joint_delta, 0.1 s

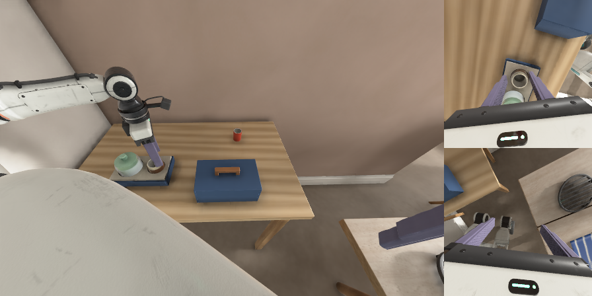R joints 111 60 -87 127 -68 100 -110, 330 -229 218, 0 0 -100, 0 -100 0, 128. L joints 78 96 -79 125 90 -88 -5, 311 421 91, 1 0 -100, -57 -82 0, 61. Torso joints 267. Base. Head 31 46. Camera 137 42 496, 59 36 -72, 52 -85 0

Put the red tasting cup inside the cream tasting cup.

L508401525444500460540500 B500500500
